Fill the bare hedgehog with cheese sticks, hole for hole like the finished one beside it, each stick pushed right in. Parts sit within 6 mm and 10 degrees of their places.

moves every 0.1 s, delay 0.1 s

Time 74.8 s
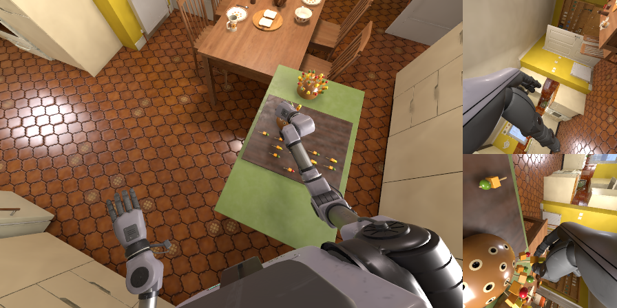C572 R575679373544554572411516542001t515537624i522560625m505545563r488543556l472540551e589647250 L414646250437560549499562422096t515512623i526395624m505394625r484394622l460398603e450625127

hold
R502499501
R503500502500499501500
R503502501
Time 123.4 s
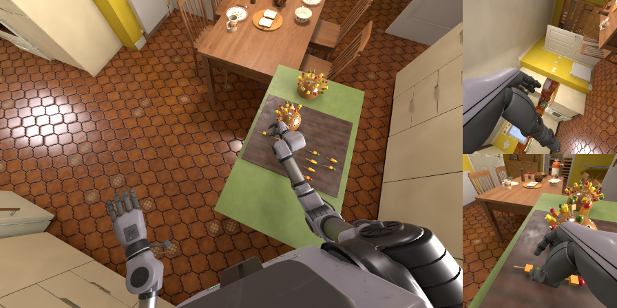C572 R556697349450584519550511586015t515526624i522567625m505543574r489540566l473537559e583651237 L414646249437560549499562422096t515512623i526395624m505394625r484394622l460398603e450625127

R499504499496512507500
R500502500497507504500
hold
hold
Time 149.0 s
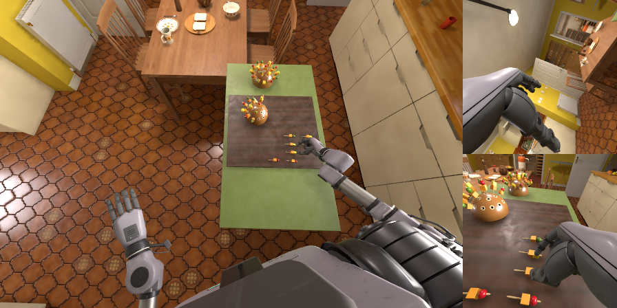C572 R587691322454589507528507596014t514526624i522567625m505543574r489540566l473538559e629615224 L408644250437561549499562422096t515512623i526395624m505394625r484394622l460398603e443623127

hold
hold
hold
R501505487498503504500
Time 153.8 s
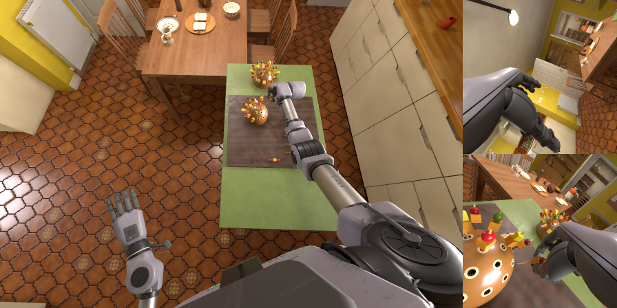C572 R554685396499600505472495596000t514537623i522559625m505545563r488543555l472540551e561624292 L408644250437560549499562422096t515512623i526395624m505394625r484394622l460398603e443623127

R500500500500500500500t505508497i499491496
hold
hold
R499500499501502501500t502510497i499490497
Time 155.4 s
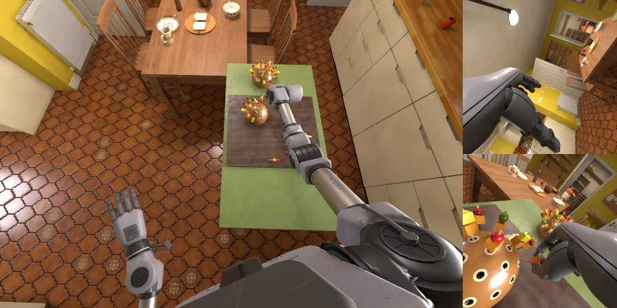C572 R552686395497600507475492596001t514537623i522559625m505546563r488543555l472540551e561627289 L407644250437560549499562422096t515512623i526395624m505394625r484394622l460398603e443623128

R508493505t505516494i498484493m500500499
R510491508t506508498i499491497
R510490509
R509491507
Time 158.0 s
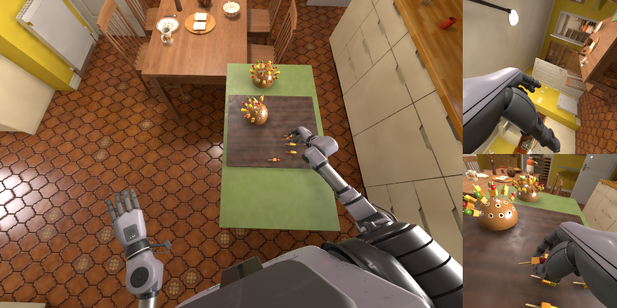C572 R577692331455589506526507596000t512537623i521558625m505546563r488543555l472540551e617628226 L407644250437561549499562422096t515512623i526395624m505394625r484394622l460398603e443622128

R513507457496508509500t508517493i499483492m500500499
R512506462497507508500t507514495i499485494
R510505470498505506500t505509497i499491496
R507505476498504505500
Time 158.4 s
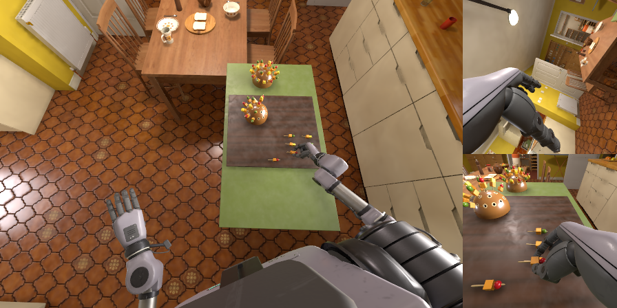C572 R582695314446584508536515592001t515536624i522559625m505546562r488543555l472540551e626617216 L408644250437561549499562422096t515512623i526395624m505394625r484394622l460398603e443622128

R504511487
R502517496
R500517501
R500514501
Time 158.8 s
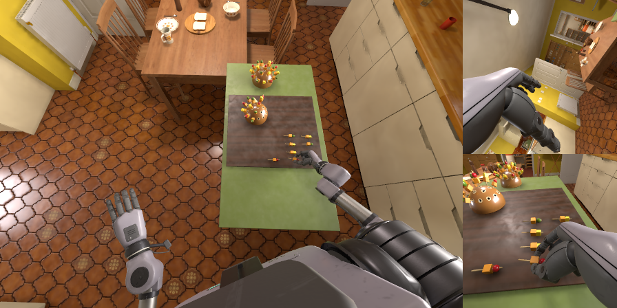C572 R584700309443582508537517591002t516535624i522560625m505545562r488543555l472540551e623620213 L407644250437560549499562422096t515512623i526395624m505394625r484394622l460398603e443623128

R500508500
hold
hold
R500500500
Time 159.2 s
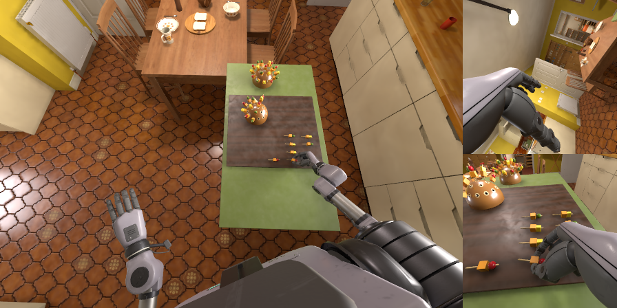C572 R584703309443582508537517591002t517535624i522560624m505545562r488543555l472540551e621622212 L408644250437560549499562422096t515512623i526395624m505394625r484394622l460398603e443623128

Rt501510497i499490497
hold
hold
hold
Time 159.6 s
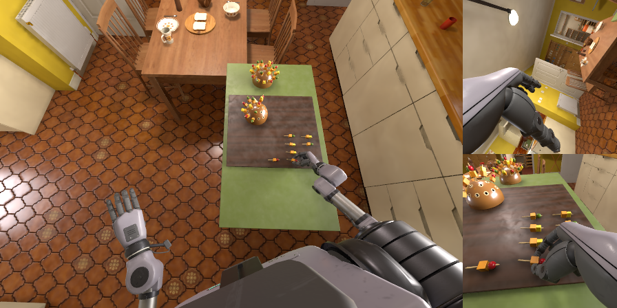C572 R584703309443582508537517591002t515535624i522560625m505545562r488543555l472540551e621622212 L407644250437560549499562422096t515512623i526395624m505394625r484394622l460398603e443623128

hold
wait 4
R501501500
hold
hold
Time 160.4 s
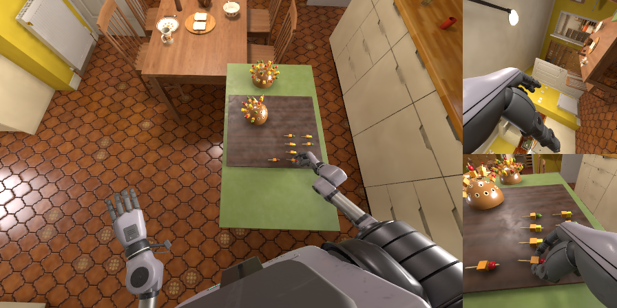C572 R584703309443582508537517591002t515535624i522559625m505545562r488543555l472540551e621622212 L407644250437560549499562422096t515512623i526395624m505394625r484394622l460398603e443623128

R500500499
hold
Rt501507498i499492497
Rt501503499i500497499
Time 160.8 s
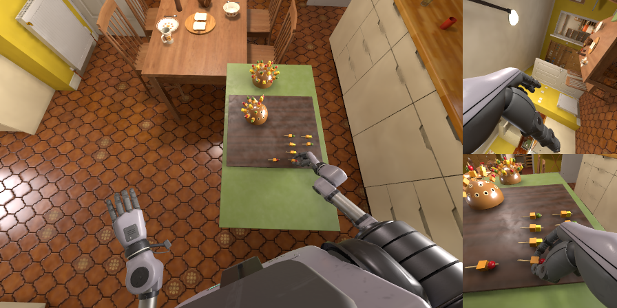C572 R584703309443582508537517591002t515535624i522559625m505545562r488543555l472540551e621622212 L407644250437560549499562422096t515512623i526395624m505394625r484394622l460398603e443623128

Rt500499500i500501500
hold
Rt500499500i500501500
Ri500501500
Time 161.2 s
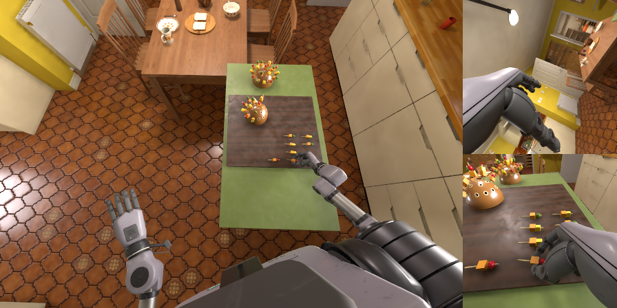C572 R584703309443582508537517591005t515533624i522561625m505545562r488543555l472540551e621622212 L407644250437560549499562422096t515512623i526395624m505394625r484394622l460398603e443623128

Rt500497500i500503500
Rt500493500i500506500m500499503r500499503l500499502
Rm500499506r500499505l500499504
Ri500503500r500499505l500499504
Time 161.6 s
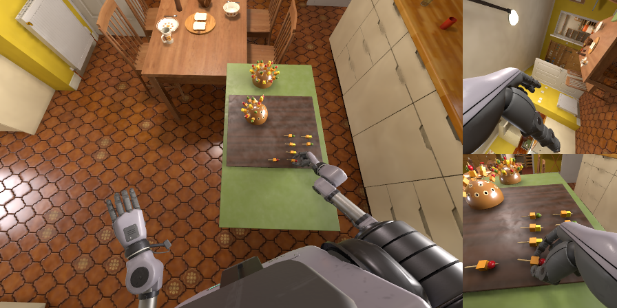C572 R584703309443582508537517591011t515529624i522565625m505545564r488542557l472540552e621622212 L407644250437560549499562422096t515512623i526395624m505394625r484394622l460398603e443623128

R500499500m500500506r500499505l500499505
R502495500i500501501m500500506r500499505l500499504
R505489500m500499505r500499504l500499504
R507485500m500499503r500499503
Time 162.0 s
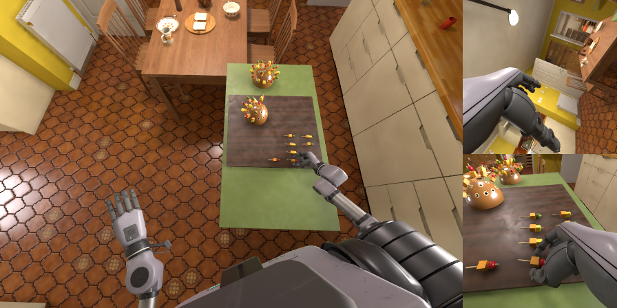C572 R584702309443582508537517591015t515526624i522568626m505544572r489541564l473538558e624619213 L407644250437560549499562422096t515512623i526395624m505394625r484394622l460398603e443622128

R507484499i500499500
R503489499m500500501
R501496500
hold
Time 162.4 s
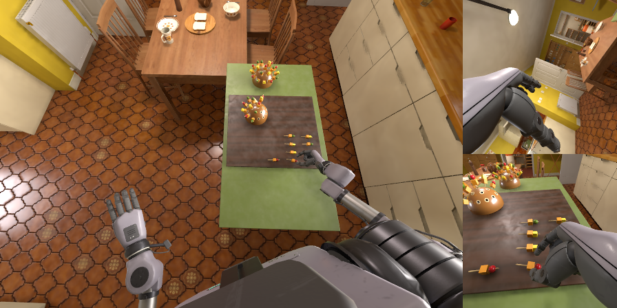C572 R587696308443582508537517591014t515526624i522567626m505543574r489540566l473538559e629613215 L408644250437561549499562422096t515512623i526395624m505394625r484394622l460398603e443623128

hold
R499507500500508500500
R496514499500514500500
R493516499500510500500
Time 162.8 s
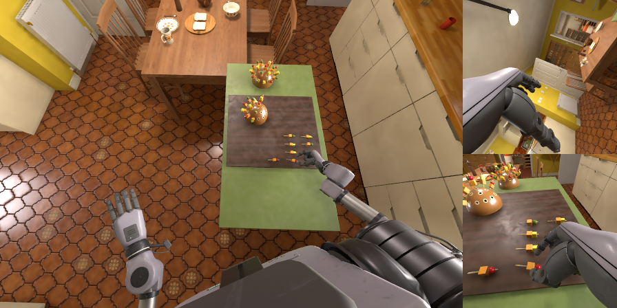C572 R587698309444582512544517588014t515526624i522567626m505543574r489540566l473538559e624619211 L408644250437561549499562422096t515512623i526395624m505394625r484394622l460398603e443623128

R494512501i500497500
R497507502t500503501i499494500
R499504500i499494500
Rt500504500i499494499
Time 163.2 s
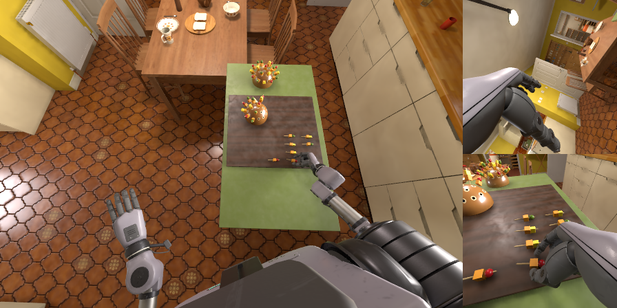C572 R584703309445582515549517585011t515527624i522563626m505543574r489540566l473538559e618624209 L407644250437560549499562422096t515512623i526395624m505394625r484394622l460398603e443623128

R500501500t500505500i499494500
R500502500t500505500i499494500
Rt500502500i500497500
Rt501510497i499491496m500500499r500500499l500500499
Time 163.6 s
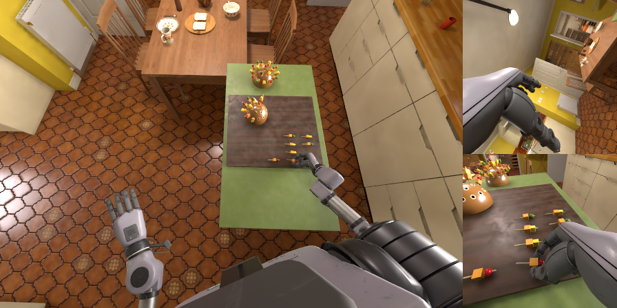C572 R584703309445582515549517585005t515530625i521558626m505543574r489540566l473538559e618624209 L408644250437561549499562422096t515512623i526395624m505394625r484394622l460398603e443623128

R500499499t502520493i498482491m500500497r500500497l500500497
R500495499t503523491i499479489
R500491501t503514495i499487494m500500497r500500497
R497487508500498498500t504510497i499491496m500500497r500500497l500500498
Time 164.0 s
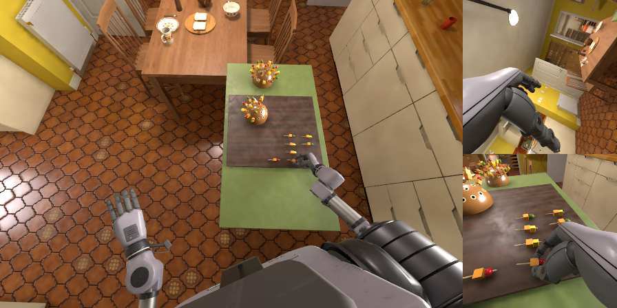C572 R584702309445582515549517585001t513533624i521556625m505544571r489540563l473538557e620622209 L408644250437561549499562422096t515512623i526395624m505394625r484394622l460398603e443623128

R495483515500496496500m500500497l500500498
R492481524500494495500i499490496m500500497r500500497l500500498
R490482531500492494500t503510497m500500497r500501497l500501498
R488483538501491492500
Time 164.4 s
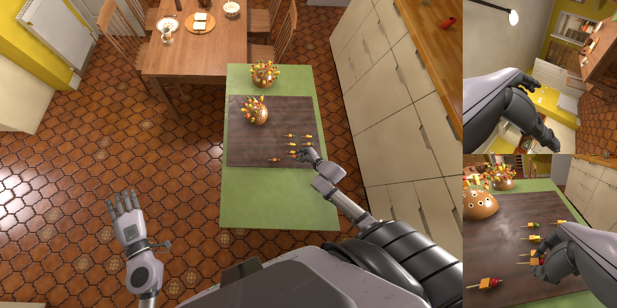C572 R582695316449585512544514589002t514533624i521557625m505544568r489540560l473538555e621623218 L408644250437561549499562422096t515512623i526395624m505394625r484394622l460398603e443623128

R486484543503490491500m500500497r500501498l500501498
R485485547503489491500
R484487548503488490500t503511497i499488496m500501497r500501498l500501498
R484489550503487490500t503514496i499486494
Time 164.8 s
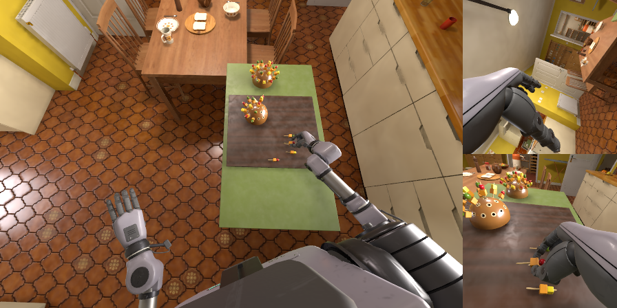C572 R576688336459591507531506595002t514533624i521557625m505544564r488541557l473539552e611633233 L408644250437560549499562422096t515512623i526395624m505394625r484394622l460398603e443623128

R483491550503487490500t503517494i499483492r500501499
R483492551503487489500t503519493i498481491l500501499
R483494551503486489500t504522492i498479490r500501500
R482495552503486489500t505524490i498477488
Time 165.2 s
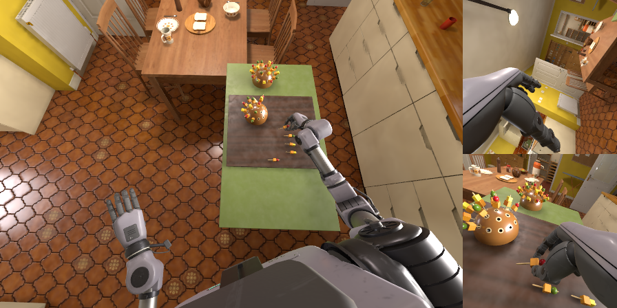C572 R569685358472596504511499599002t513533624i521556625m505545563r488542556l472540551e594640253 L408644250437560549499562422096t515512623i526395624m505394625r484394622l460398603e443623128

R482496551503486489500
R481496550503486489500t506524491
R482498547503487490500t507523491
R483500543503488491500
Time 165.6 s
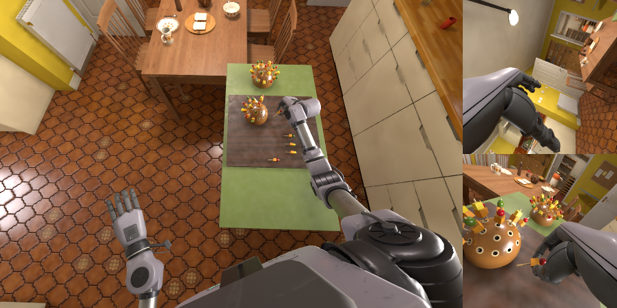C572 R562683379486599503489495599001t512534623i521556625m505545563r488543556l472541551e575636275 L408644250437560549499562422096t515512623i526395624m505394625r484394622l460398603e443623128

R483501538502489492500
R485503529502491493500
R487504521502494494500
R492504511501497496500
